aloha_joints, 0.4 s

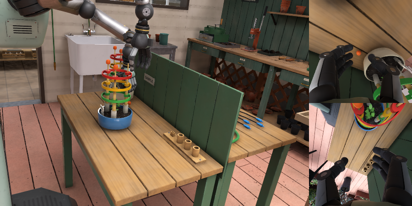R joints 115 31 -114 109 -72 19 134, 494 -144 1078, -5 2 -100, 85 52 -3, 62, tips 0 -41 145, 23 39 147, 0 39 147, -23 39 147. L joints 81 21 -111 66 -68 -2 76, 600 200 840, 0 10 -100, -49 87 8, 38, tips 0 29 145, 23 -27 147, 0 -27 147, -23 -27 146. Torso joints 823. Base. Camera -14 -1138 1363, 49 79 -38, 87 -49 10
[1.413, 0.367, -1.944, 1.155, -1.184, -0.040, 1.332, 0.30, 0.000, 0.029, 0.145, 0.023, -0.027, 0.147, 0.000, -0.027, 0.147, -0.023, -0.027, 0.146, 2.005, 0.543, -1.994, 1.896, -1.264, 0.335, 2.342, 0.49, 0.000, -0.041, 0.145, 0.023, 0.039, 0.147, 0.000, 0.039, 0.147, -0.023, 0.039, 0.147, 0.823, 0.000, 0.000, 0.000]

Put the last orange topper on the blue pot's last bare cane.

[1.251, 0.319, -1.871, 0.875, -1.044, -0.125, 1.657, 0.30, 0.000, 0.029, 0.145, 0.023, -0.026, 0.146, 0.000, -0.027, 0.147, -0.023, -0.026, 0.146, 2.081, 0.614, -2.106, 1.877, -1.232, 0.321, 2.390, 0.49, 0.000, -0.041, 0.145, 0.023, 0.039, 0.147, 0.000, 0.039, 0.147, -0.023, 0.039, 0.147, 0.822, 0.000, 0.000, 0.000]
